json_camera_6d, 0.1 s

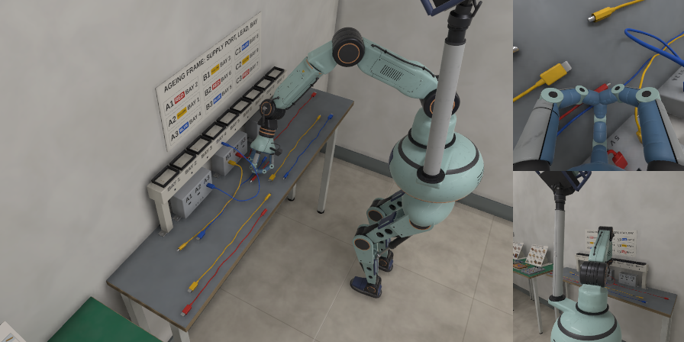R 0 9 1661, -24 94 25, -96 -19 -19, 0, tips 0 -5 131, 7 4 131, -4 5 131. Base. Camera 1178, 0 -72 -69
{"arm": {"position": [0.000, 0.009, 1.661], "rotation": [0.132, 0.281, -0.951, -0.963, -0.193, -0.190], "gripper": 0.000, "thumb": [0.000, -0.005, 0.131], "index": [0.007, 0.004, 0.131], "middle": [-0.004, 0.005, 0.131]}, "base": [0.000, 0.000, 0.000]}

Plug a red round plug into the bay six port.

{"arm": {"position": [-0.001, 0.011, 1.663], "rotation": [0.109, 0.283, -0.953, -0.962, -0.210, -0.172], "gripper": 0.002, "thumb": [0.000, 0.005, 0.123], "index": [-0.006, -0.003, 0.119], "middle": [0.008, -0.005, 0.118]}, "base": [0.000, 0.000, 0.000]}
